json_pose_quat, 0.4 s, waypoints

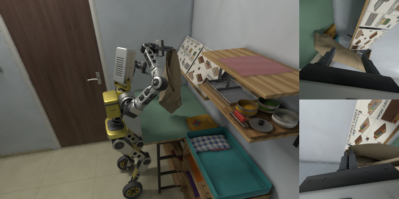R 430 -45 1463, 98 11 -17, -11 -44 -89, 4. L 380 302 1169, 65 -73 -21, 27 -4 96, 80. Base. Camera -101 -1217 1826, 24 81 -53, 95 -31 -5
{"right": {"position": [0.430, -0.045, 1.463], "rotation": [0.374, -0.667, 0.374, -0.524], "gripper": 0.004}, "left": {"position": [0.380, 0.302, 1.169], "rotation": [0.604, 0.701, 0.339, 0.170], "gripper": 0.080}, "base": [0.000, 0.000, 0.000]}

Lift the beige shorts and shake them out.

{"right": {"rotation": [0.377, -0.669, 0.375, -0.520], "gripper": 0.005}, "left": {"position": [0.380, 0.301, 1.168]}}
